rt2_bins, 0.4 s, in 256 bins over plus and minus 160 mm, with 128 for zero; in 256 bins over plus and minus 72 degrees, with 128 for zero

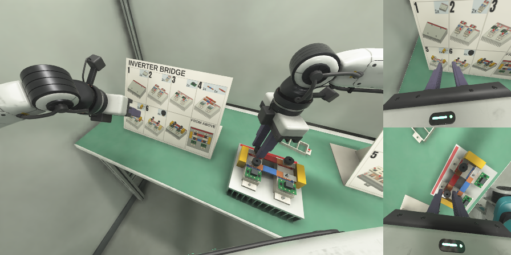R 359 -260 110, 0 0 -100, -98 19 0, 31. L 548 143 149, 62 -18 -77, -29 -96 0, 32. Base. Camera 149 -12 473, 67 -10 -73, -15 -99 0

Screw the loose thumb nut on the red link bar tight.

0 128 128 128 128 128 204 194 128 128 128 128 128 128 192 128 128 128
